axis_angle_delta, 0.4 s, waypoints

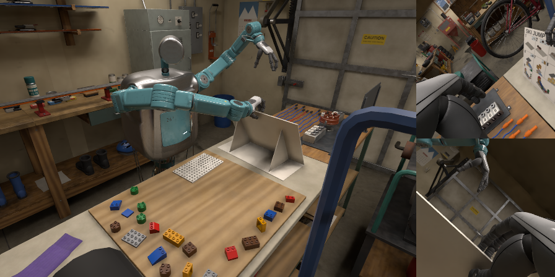R 506 201 254, 0 69 -73, 0 73 69, 26, tips 15 24 124, 23 65 125, 6 65 125. L 347 478 407, 0 0 -100, -100 0 0, 96, tips 15 12 123, 21 -106 124, 4 -106 125. Base. Camera 1064 -748 657, -61 65 -45, 73 68 1

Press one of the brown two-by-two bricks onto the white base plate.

right position: 0.1 -2.4 4.1; gripper: 2.2; thumb: 0.0 0.4 0.1; index: 0.1 0.1 0.1; middle: 0.0 0.0 0.0
left position: 0.0 0.0 0.0; rotation: 0.12 -0.99 -0.08 0.2
